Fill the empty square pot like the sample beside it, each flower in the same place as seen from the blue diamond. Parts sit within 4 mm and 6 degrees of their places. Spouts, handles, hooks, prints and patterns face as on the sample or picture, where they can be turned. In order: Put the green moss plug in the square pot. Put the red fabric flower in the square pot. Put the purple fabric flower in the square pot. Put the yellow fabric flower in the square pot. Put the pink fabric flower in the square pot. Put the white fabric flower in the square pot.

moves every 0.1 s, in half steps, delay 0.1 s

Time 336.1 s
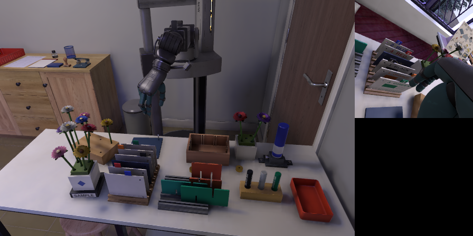C532 R469610440495600508437503423058t515511622i524584623m507584623r492531579l482532571e492563483

R395508517497500498500
R396508518497500498500
R396506518495500497500
R396506518495500497500
R402508516497500498500
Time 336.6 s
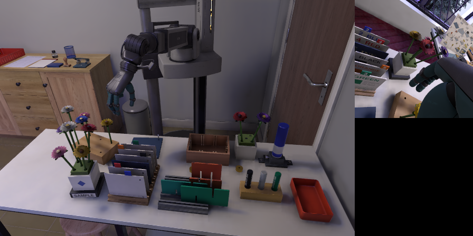C532 R441612445499600503437502422058t515511622i524584623m507584623r492531579l482532571e467565489

R410508514496502500500
R431506512496502500500
R458502506
R478500502
R494500499500500500500
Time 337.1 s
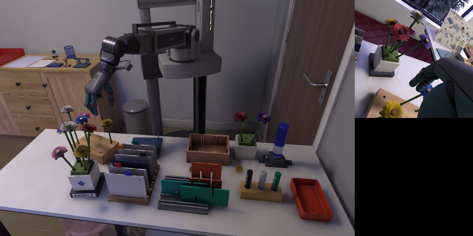C532 R422613448500600500437500422058t515511622i524584623m507584623r492531579l482532571e449566493

hold
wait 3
R504502497
hold
R504500497
hold
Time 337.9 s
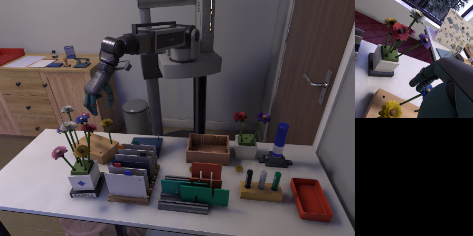C532 R422614448500600500437500422058t515511622i524584623m507584623r492531579l482532571e448566493

hold
R500520500t500502500i500499500m499498500
R501542503t500503499r500500499
R502558501t501509499i500496500m500495499r500499497l501500498
R501564498t500501500i500498500m500499500r500500499l501500500
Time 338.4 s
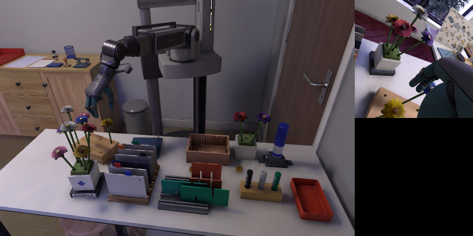C532 R422618448500600500437500422056t515512622i524583623m506583623r492531579l482532571e448570493

R501554498t500504500i500498500m500497499r500500499l501500500
R501538498t499497500i500501500m500501500r500500501l500500501
R501518498
hold
Rt500499500
